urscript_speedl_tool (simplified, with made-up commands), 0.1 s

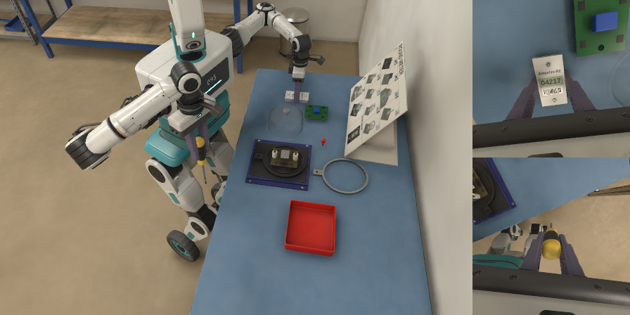R -140 768 712, 0 100 0, -67 1 -74, 29. L 220 1041 1285, 0 100 0, -20 0 -98, 53. Base. Camera 1057, -4 75 67, 100 5 0

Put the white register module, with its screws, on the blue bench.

right: speedl(in_tool([0.000, 0.000, 0.000, 0.00, 0.00, 0.00]), a=5)
right: rq_move(255)
left: speedl(in_tool([0.000, 0.000, 0.000, 0.00, 0.00, 0.00]), a=5)
left: rq_move(109)
set_base([0.000, 0.000, 0.00])
